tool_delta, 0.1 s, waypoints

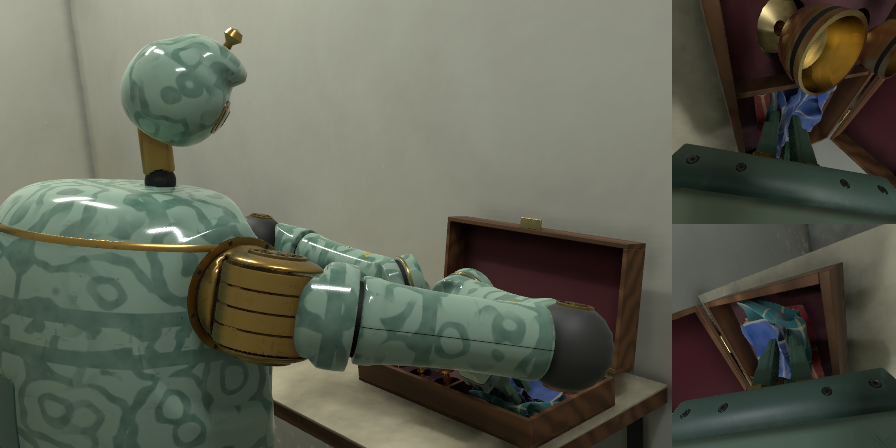R 232 531 1165, 41 83 37, -69 55 -47, 14. L 189 528 1216, 58 81 3, 71 -53 46, 14. Base. Camera 586, -2 21 98, 100 8 0

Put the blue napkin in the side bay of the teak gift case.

R500497500500500500500 L500503500499500500500 B500500500
